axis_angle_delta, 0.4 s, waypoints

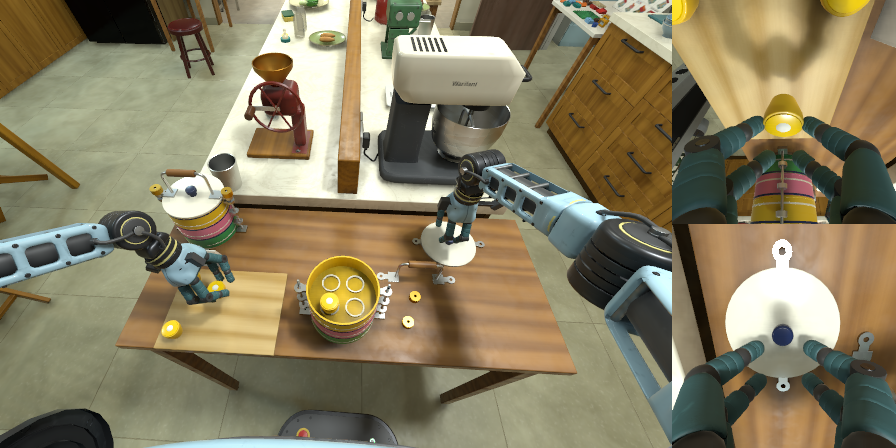R 594 -262 63, 0 0 -100, -100 -2 0, 36, tips 18 -26 131, 19 26 131, -19 26 131, -19 -26 131. L 386 278 92, -2 -44 -90, 100 -4 0, 32, tips 19 24 131, 19 -25 132, -19 -16 129, -19 16 129. Base. Head 4 53. Camera 128 6 683, 60 4 -80, 6 -100 0

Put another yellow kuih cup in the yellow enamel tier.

right position: 0.0 0.0 0.0; gripper: 3.6; index: 0.0 0.0 0.0; middle: 0.0 0.0 0.0; ring: 0.0 0.0 0.0
left position: 3.2 -13.6 8.1; rotation: 0.00 0.01 -1.00 26.0; gripper: 1.8; thumb: 0.0 -0.6 -0.2; index: 0.0 1.0 -0.3; middle: 0.0 0.0 0.0; ring: 0.0 0.0 0.0
head: -0.1 -0.1
